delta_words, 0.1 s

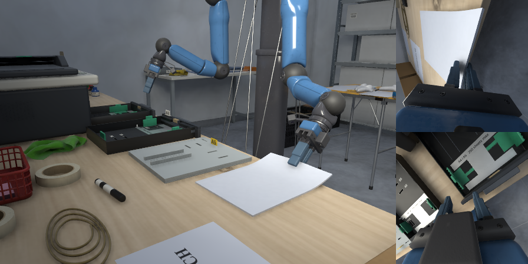R -246 201 1488, -37 92 -14, -8 12 99, 51. L 280 327 833, -57 71 -42, 57 70 42, 16. Base. Camera 349, 0 27 96, 100 1 0

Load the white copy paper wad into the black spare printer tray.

R right 0 tipaway 0 L up 6 tipaway 0 close 16 B500500500
